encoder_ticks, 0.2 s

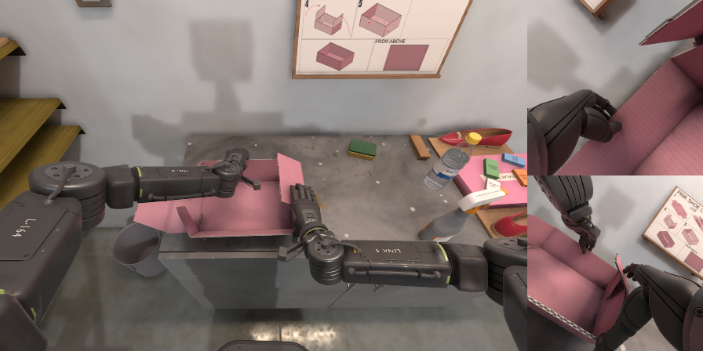R joints 47 41 -97 118 -24 -71 105, 459 -69 892, 44 18 -88, 89 3 45, 81, tips 13 -31 88, 17 110 90, 3 110 91, -11 111 87, -26 106 69. L joints 67 25 -105 79 -1 -47 101, 640 78 878, 39 -4 -92, -91 11 -40, 0, tips 13 -41 101, 17 -53 104, 2 -47 108, -10 -50 101, -24 -53 92. Torso joints 803. Base. Head 2 51. Camera 127 1 1467, 63 2 -78, 3 -100 0
2579,2515,946,3390,1774,1243,3244,81,13,-31,88,17,110,90,3,110,91,-11,111,87,-26,106,69,2815,2336,849,2945,2035,1511,3200,0,13,-41,101,17,-53,104,2,-47,108,-10,-50,101,-24,-53,92,803,0,0,2048,2066,2631

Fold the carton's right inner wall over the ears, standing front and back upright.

2580,2514,946,3389,1777,1244,3242,81,14,-32,89,19,108,91,3,111,90,-11,111,87,-26,105,70,2802,2331,849,2933,2025,1516,3211,0,19,-73,76,17,-41,99,5,-26,97,-10,-45,100,-22,-49,91,803,0,0,2048,2066,2630
